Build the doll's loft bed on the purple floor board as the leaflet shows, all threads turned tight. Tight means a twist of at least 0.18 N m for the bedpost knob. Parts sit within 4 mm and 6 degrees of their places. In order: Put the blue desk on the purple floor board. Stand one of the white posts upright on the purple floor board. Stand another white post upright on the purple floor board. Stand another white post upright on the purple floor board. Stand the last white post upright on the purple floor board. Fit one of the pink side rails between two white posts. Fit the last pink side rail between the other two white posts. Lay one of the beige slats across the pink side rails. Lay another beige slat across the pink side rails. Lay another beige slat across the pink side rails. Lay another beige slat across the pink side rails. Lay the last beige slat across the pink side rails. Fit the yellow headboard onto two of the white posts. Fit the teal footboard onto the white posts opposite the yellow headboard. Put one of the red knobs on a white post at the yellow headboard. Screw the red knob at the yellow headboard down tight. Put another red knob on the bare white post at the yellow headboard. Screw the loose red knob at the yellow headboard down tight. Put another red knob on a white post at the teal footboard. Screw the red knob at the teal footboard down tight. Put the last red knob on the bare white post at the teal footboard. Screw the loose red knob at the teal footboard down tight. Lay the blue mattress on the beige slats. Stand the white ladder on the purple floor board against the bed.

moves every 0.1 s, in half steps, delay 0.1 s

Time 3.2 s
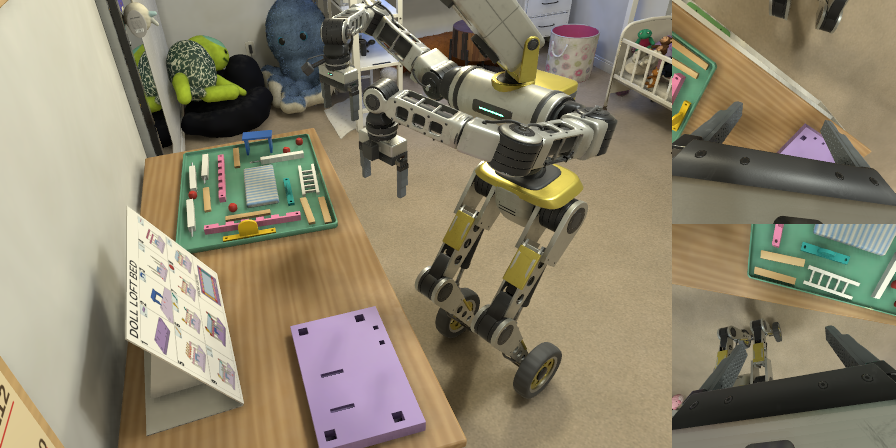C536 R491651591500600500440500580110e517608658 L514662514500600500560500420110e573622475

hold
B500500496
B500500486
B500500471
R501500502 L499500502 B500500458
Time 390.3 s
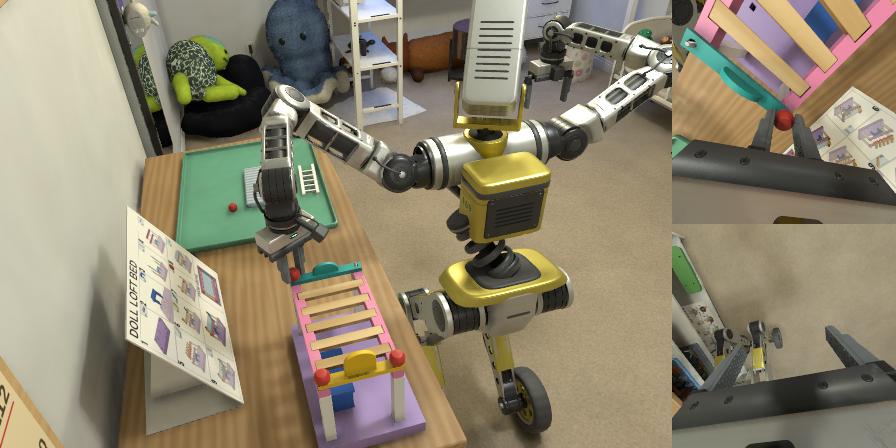C536 R642671623500600500597500523110e693628573 L463675454500600500418500442025e462616526

L500500500500614500500e500498500
L500500500500614500500e496506499
L500500500500616500500e500502500
L500500500500616500500e504496499
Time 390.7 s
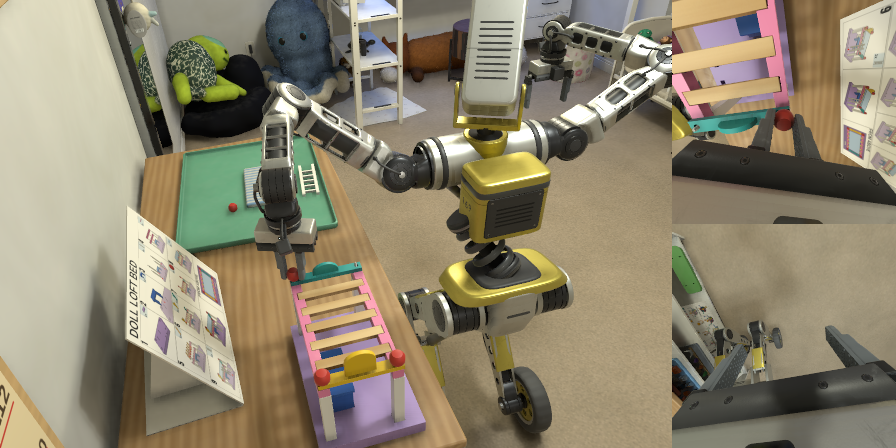C536 R642671623500600500597500523110e693628573 L463675454500600500403500526025e462615526

L500500500500616500500e502498499
L500500500500616500500e498504499
L500500500500616500500e499500498
L500500500500616500500e504494499
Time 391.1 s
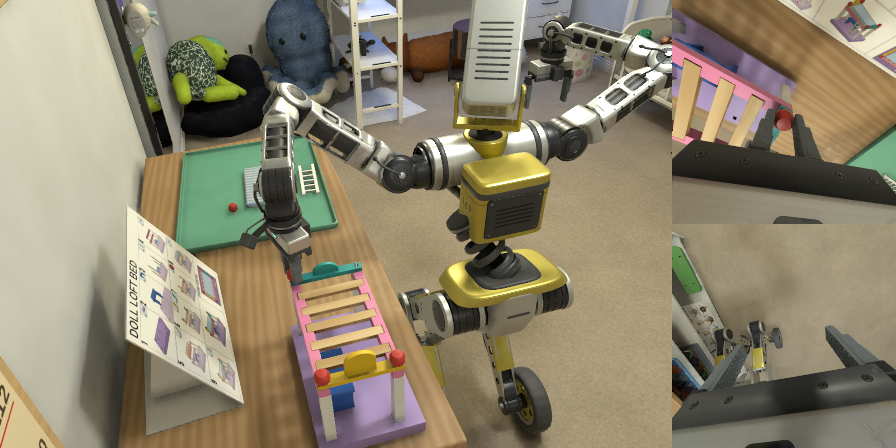C536 R642671623500600500597500523110e693628573 L463675454500600500449500586025e463615526

L500500500500614500500e502498499
L500500500500614500500e498504499
L500500500500616500500e506494498
L500500500500616500500
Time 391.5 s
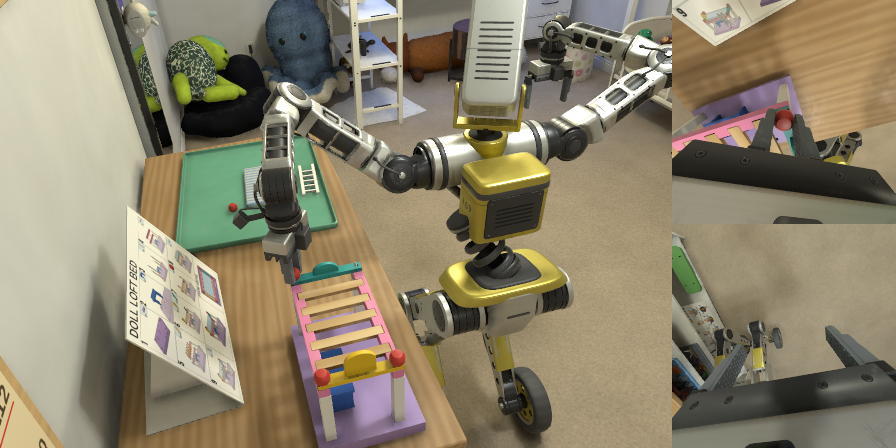C536 R642671623500600500597500523110e693628573 L463675454500600500543500590025e463615526

L500500500500608500500
L500500500500566500500e519478494
L498500501502524499500
hold
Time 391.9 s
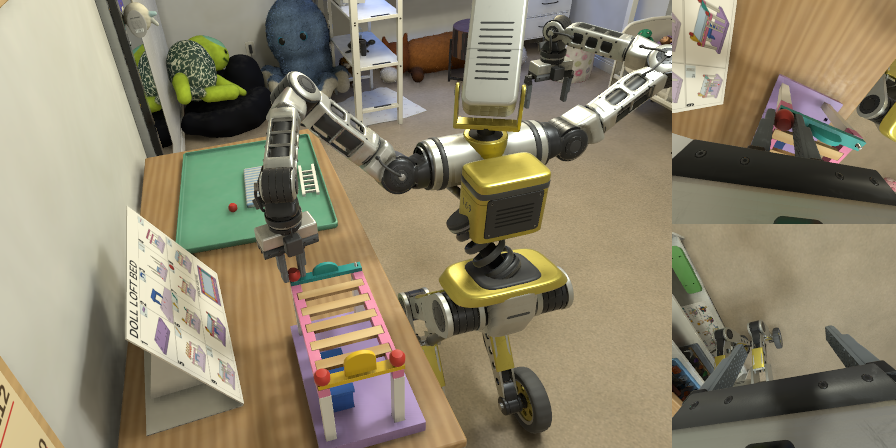C536 R642671623500600500597500523110e693628573 L463675454500600500591500541025e468609525

hold
L501500502500450500510
L501500502500400500509
L500500500500386500500
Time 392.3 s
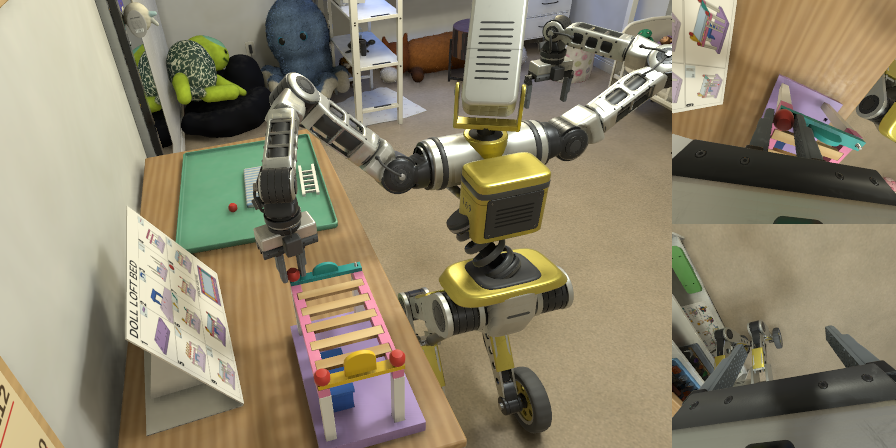C536 R642671623500600500597500523110e693628573 L463675454501600500586500550035e466610525

L499500498501386502500e465546502
L500500500500384500500
L500500500500384500500
L500500500500384500500
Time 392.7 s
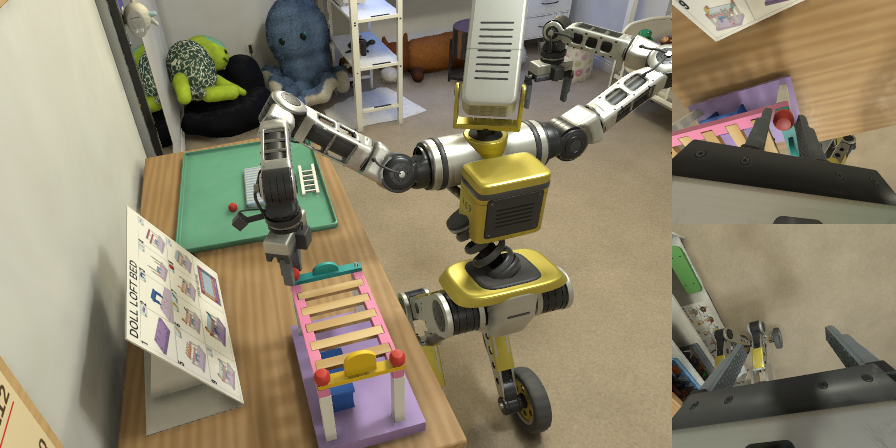C536 R642671623500600500597500523110e693628573 L463675454500600500516500599034e459620526

L500500500500384500500
L500500500500386500500e479540492
L500500500500386500500
L500502500500384500500
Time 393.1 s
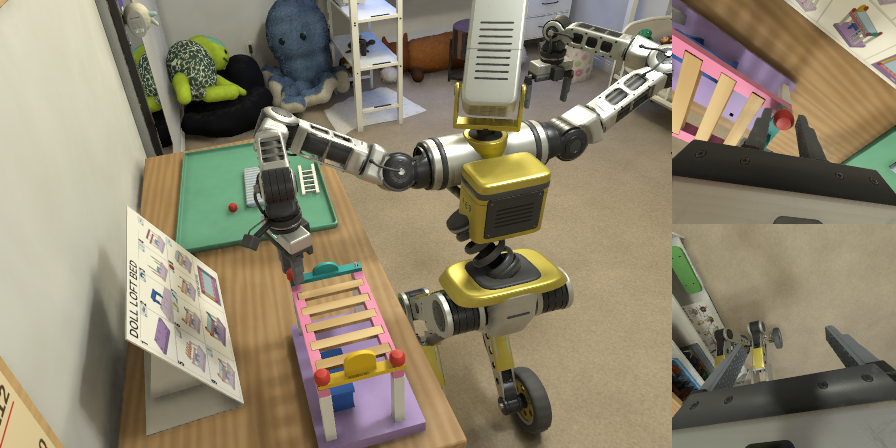C536 R642671623500600500597500523110e693628573 L463674454500600500434500575034e454628525

L500500500500384500500e493518496
L500500500500384500500e498508499
L500500500500386500500e500500500
L500500500500386500500e499502502
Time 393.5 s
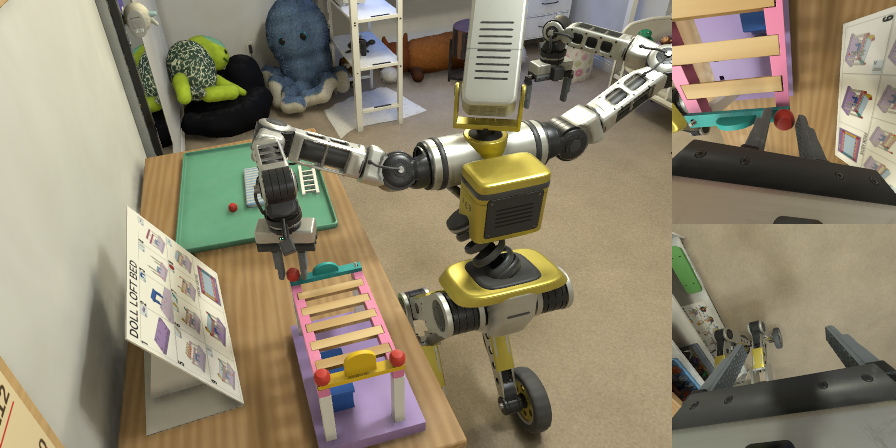C536 R642671623500600500597500523110e693628573 L463675454500600500400500508034e452633524

L500500500500384500500e500498500
L500502500500384500500e499502498
L500500500500384500500e500500500
L500500500500384500500e499502498
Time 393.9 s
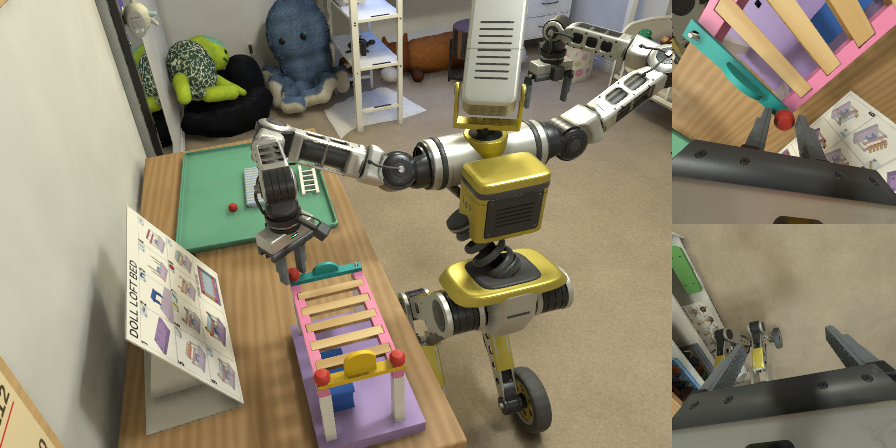C536 R642671623500600500597500523110e693628573 L463675454500600500438500421034e452633524

L500500500500384500500e502496499
L500500500500384500500e499502498
L500500500500386500500e499500498
L500500500500386500500e499500498
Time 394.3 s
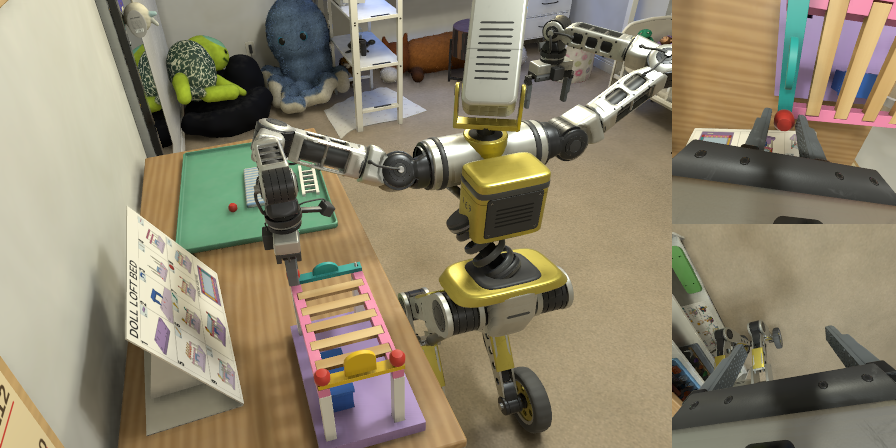C536 R642671623500600500597500523110e693628573 L463675454500600500522500402034e452633524

L500500500500384500500e502498499
L500500500500384500500e499502498
L500500500500392500500
L500500500500432500500
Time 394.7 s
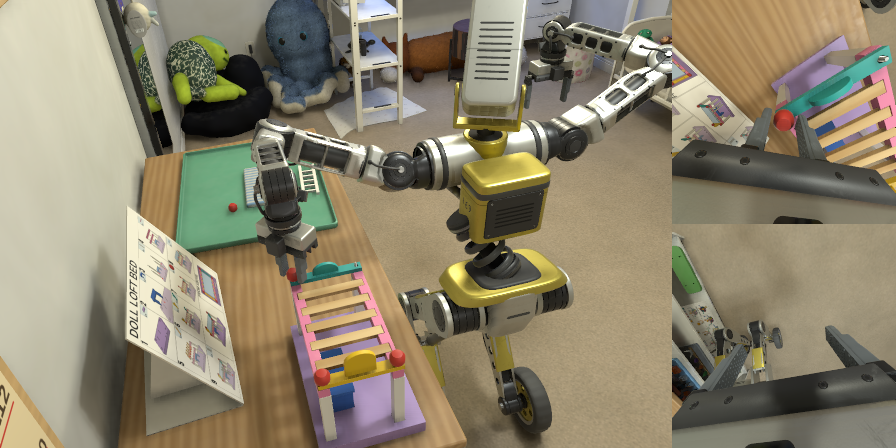C536 R642671623500600500597500523110e693628573 L463675454500600500589500454034e452633524

hold
hold
hold
L500500500500550500466
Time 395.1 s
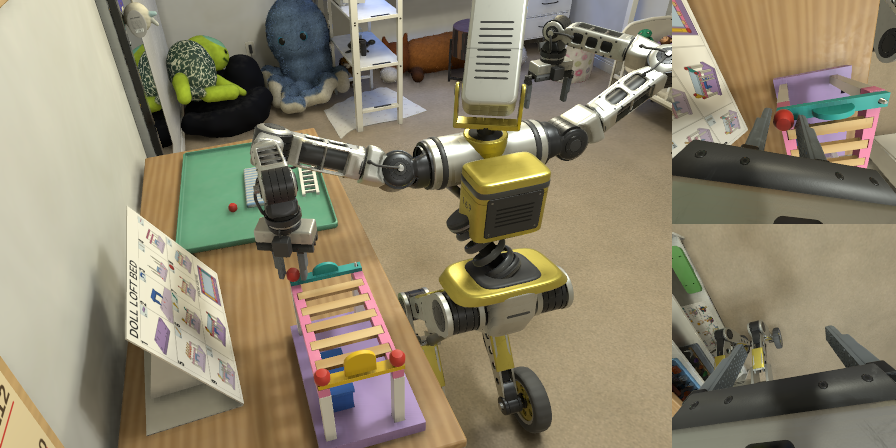C536 R642671623500600500597500523110e693628573 L463675454500600500598500483034e451635523

L500500500500598500500
L500500500500614500500
L500500500500616500500
L500500500500616500500
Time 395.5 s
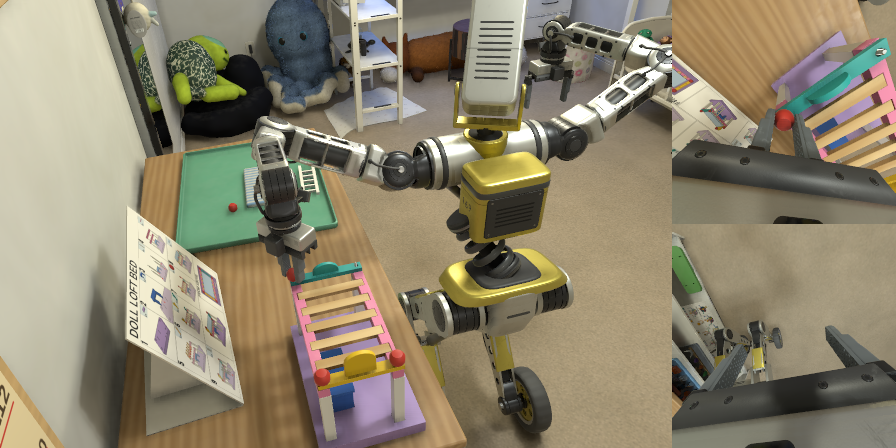C536 R642671623500600500597500523110e693628573 L463675454500600500573500431025e453631524

L500500500500616500500
L500500500500616500500e526456505
L500500500500616500500
L500500500500616500500
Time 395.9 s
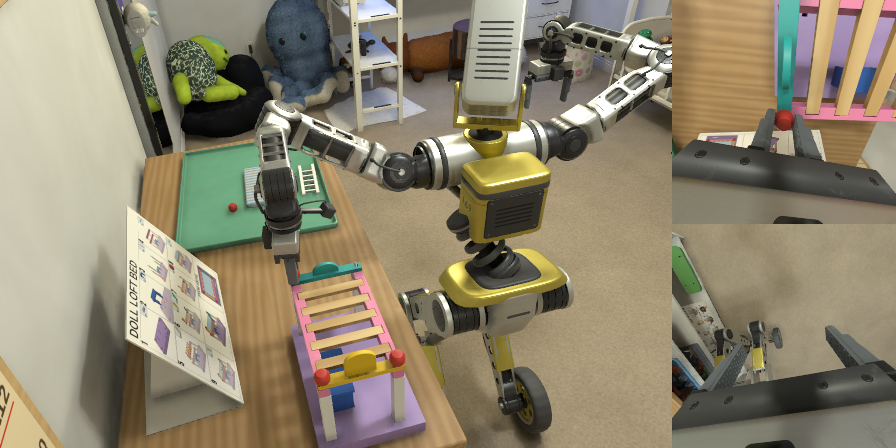C536 R642671623500600500597500523110e693628573 L463675454500600500493500400025e458622526

L498500501500616500500
L498500501500616500500e515478500
L500500500500616500500e500498500
L500500500500616500500e500500500
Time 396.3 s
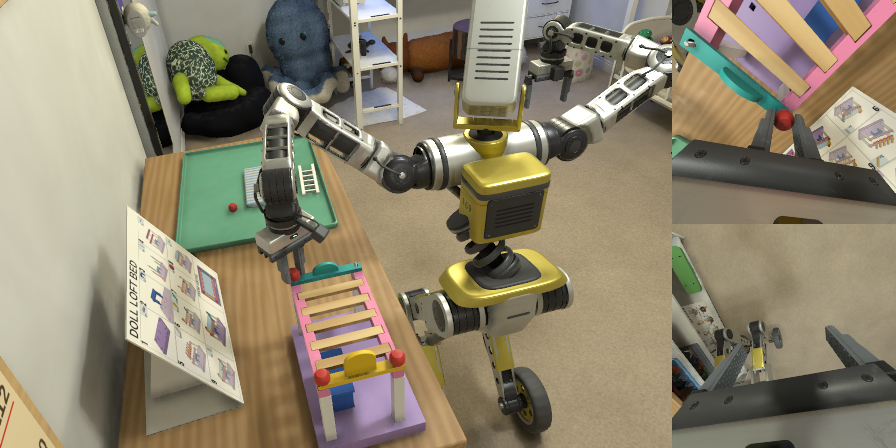C536 R642671623500600500597500523110e693628573 L463675454500600500418500442025e463615526

L500500500500616500500e500500500
L500500500500616500500e500500500
L500500500500616500500e500502500
L500500500500618500500e498504501
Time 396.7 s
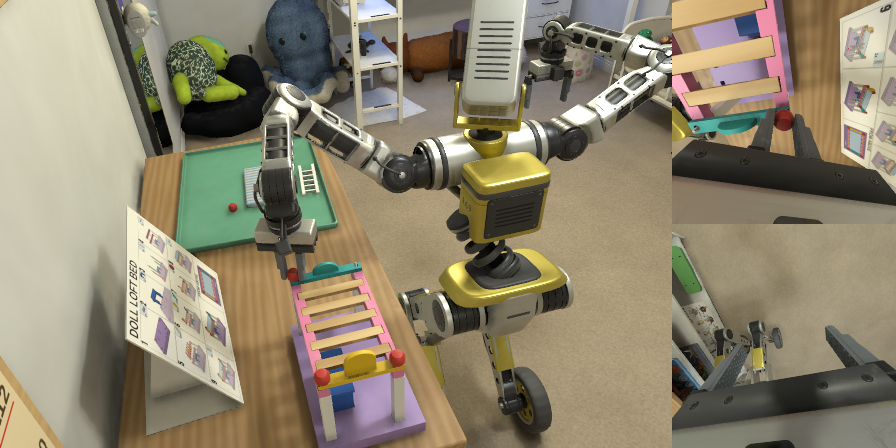C536 R642671623500600500597500523110e693628573 L463675454500600500404500526025e463615526

L500500500500618500500e500500500
L500500500500616500500e502496499
L500500500500616500500e502498499
L500500500500616500500e502498499
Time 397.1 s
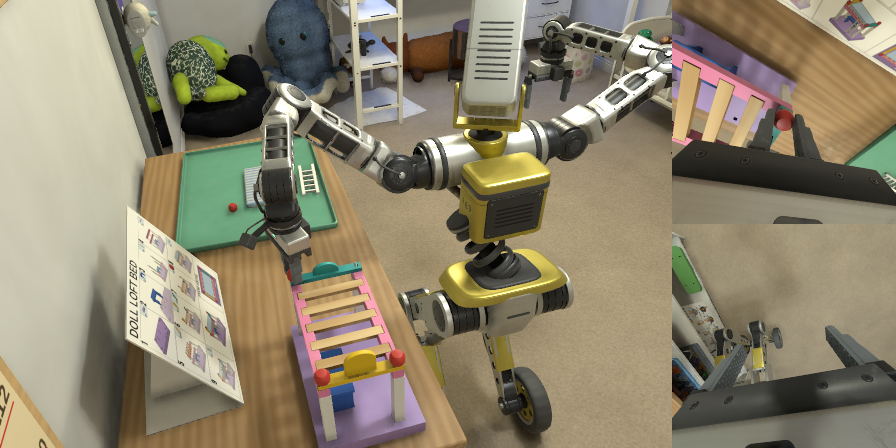C536 R642671623500600500597500523110e693628573 L463675454500600500460500592025e463615526

L500500500500616500500e502498499
L500500500500616500500e502498499
L500500500500616500500
L500500500500616500500e530464495
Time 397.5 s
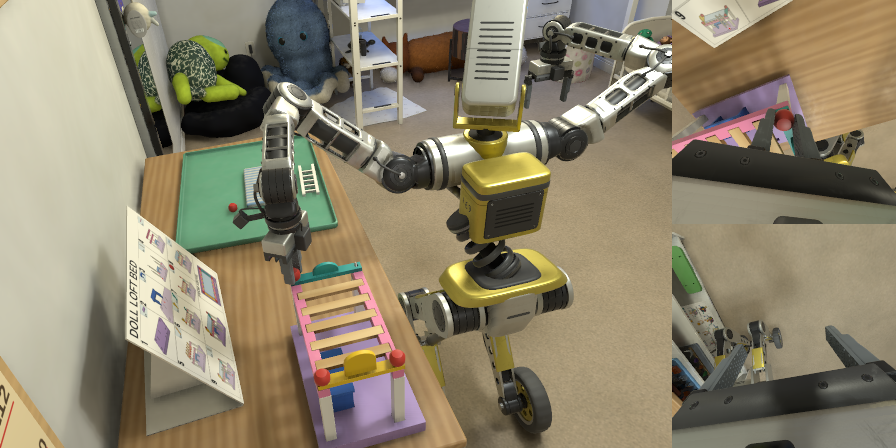C536 R642671623500600500597500523110e693628573 L463675454500600500545500589025e463614526

L500500500500608500500
L500500500500568500500
hold
hold
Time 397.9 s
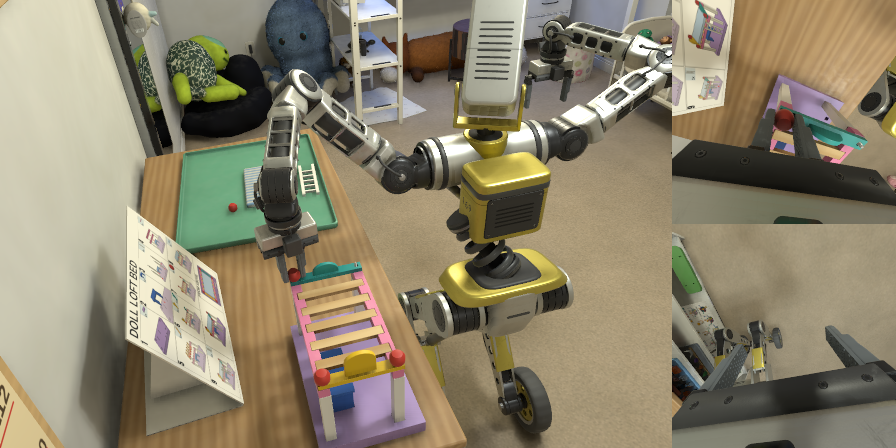C536 R642671623500600500597500523110e693628573 L463675454500600500593500536025e469607525

hold
L500500500500454500510
L500500500500408500509e464538506
L498500501500392500500
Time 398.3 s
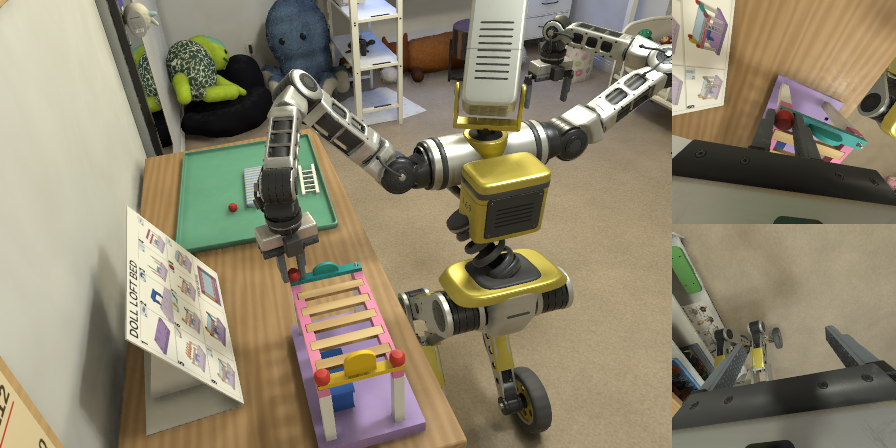C536 R642671623500600500597500523110e693628573 L463675454500600500588500548027e468609525

L498500501500390500500
L500500500501390502500
L500500500501390502500e470542498
L500500500500390500500
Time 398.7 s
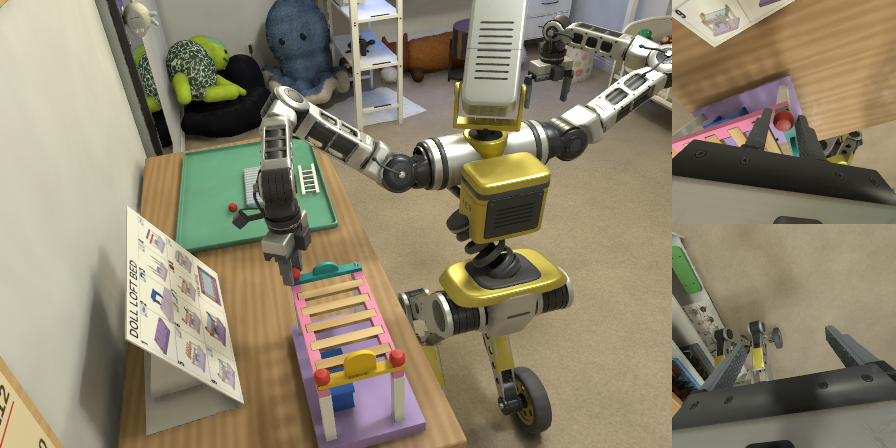C536 R642671623500600500597500523110e693628573 L463675454500600500524500597034e461617526

L500500500500390500500
L500500500500392500500
L502500499500392500500
L500502500500390500500e481538493
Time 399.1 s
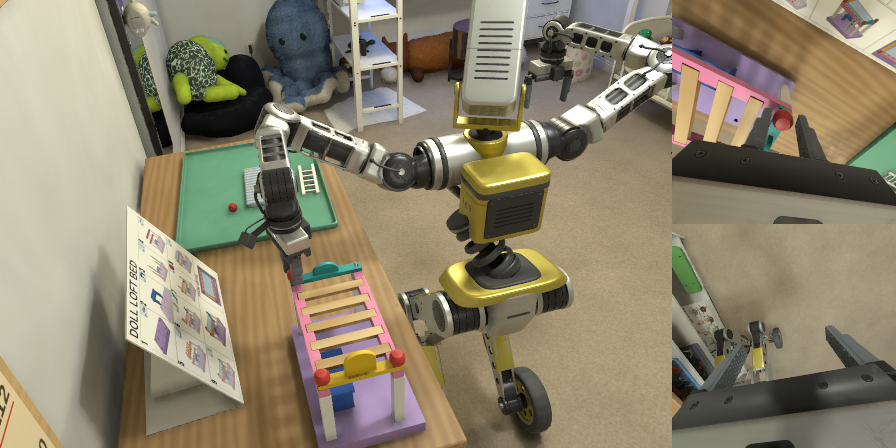C536 R642671623500600500597500523110e693628573 L463675454500600500453500588034e455626525

L500502500500390500500
L500500500500390500500
L500500500500390500500e497508497
L500500500500390500500
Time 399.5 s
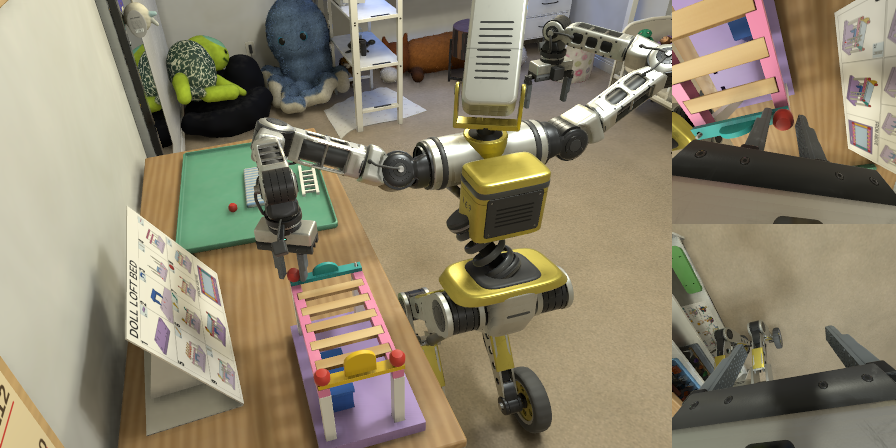C536 R642671623500600500597500523110e693628573 L463675454500600500401500514034e452633524

L500500500500392500500e502498499
L500500500500392500500
L500500500500390500500e502494499
L500500500500390500500
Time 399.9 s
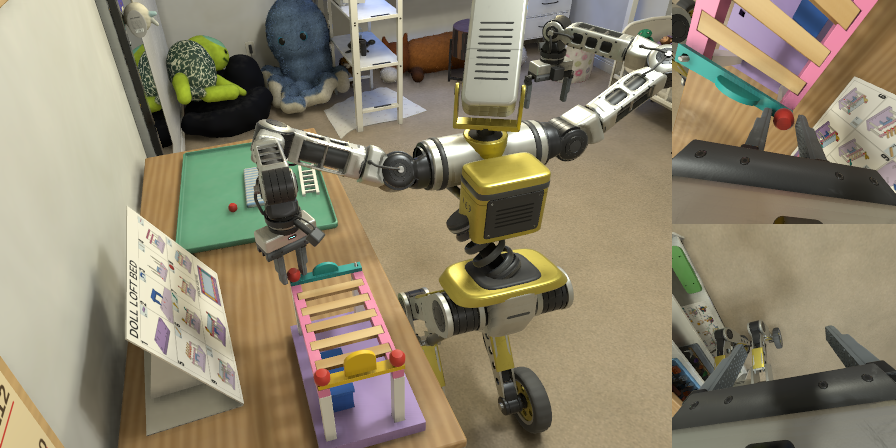C536 R642671623500600500597500523110e693628573 L463675454500600500423500436034e452634524

L500500500500390500500e502494499
L500500500500390500500
L500500500500390500500e500500500
L500502500500390500500e502498499
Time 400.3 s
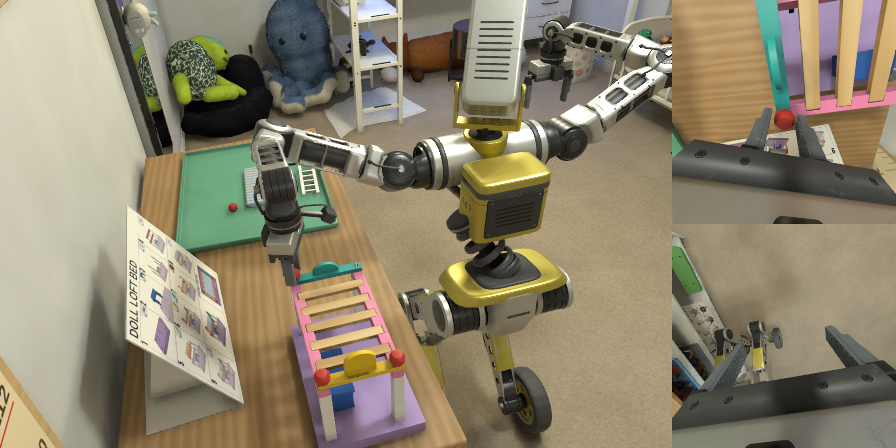C536 R642671623500600500597500523110e693628573 L463675454500600500496500400034e452634524

L500500500501398502500e502498499
L500498500500438500500
L500500500500478500500
hold
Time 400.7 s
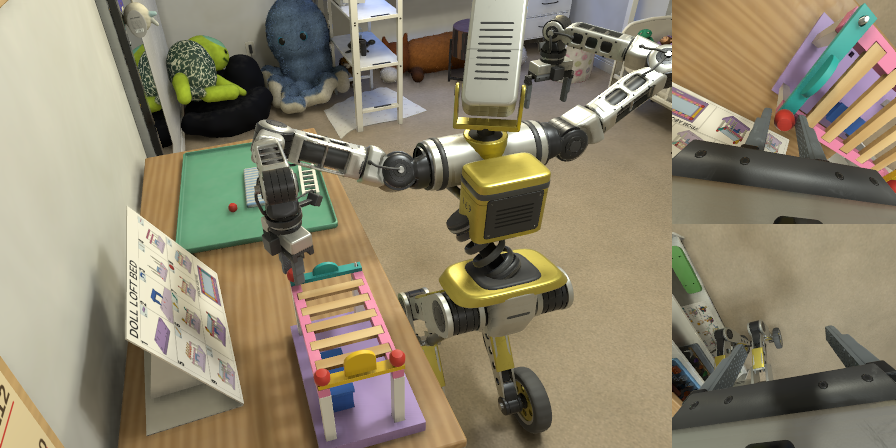C536 R642671623500600500597500523110e693628573 L463675454500600500560500420034e452634524

hold
L500500500500550500466
L500500500500600500500
L500500500500616500500
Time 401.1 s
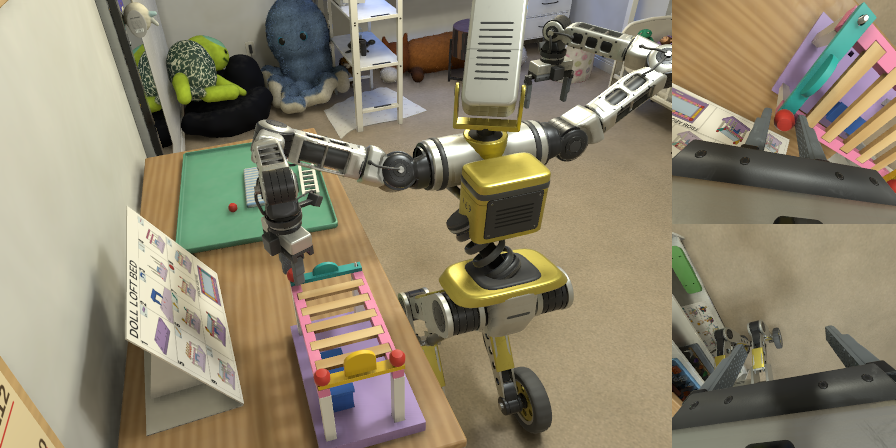C536 R642671623500600500597500523110e693628573 L463675454500600500549500413032e452633524

L500500500500616500500
L500500500500616500500
L500500500500616500500
L500500500500616500500
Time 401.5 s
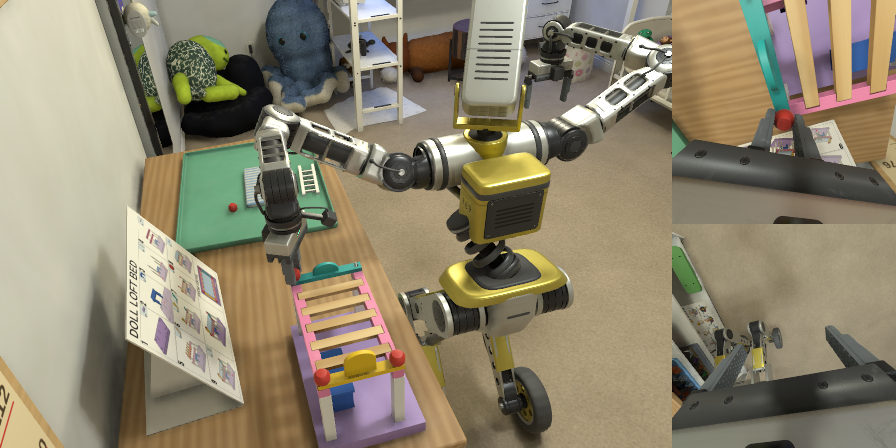C536 R642671623500600500597500523110e693628573 L463675454500600500464500407025e456625525

L500500500500616500500
L498500501500616500500
L498500501500616500500e519474501
L500500500501616502500e504492501
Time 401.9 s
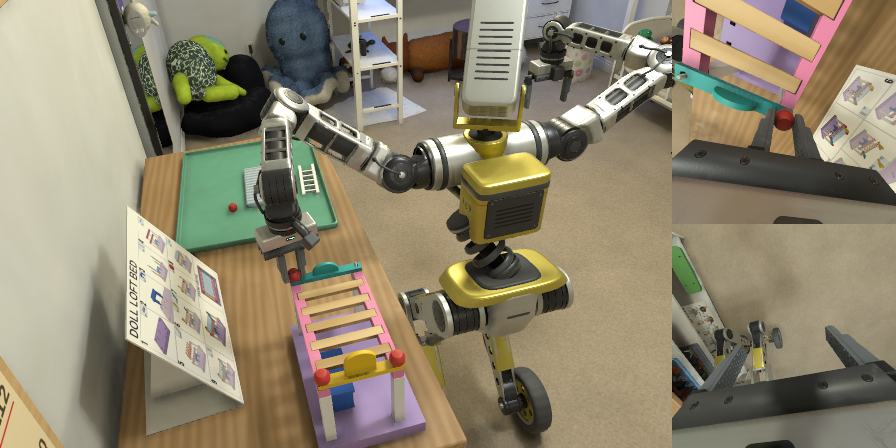C536 R642671623500600500597500523110e693628573 L463675454500600500405500468025e462616526

L500500500501616502500e498502501
L500500500500616500500e502498501
L498500501501608502500e500498500
L498500501501568502500
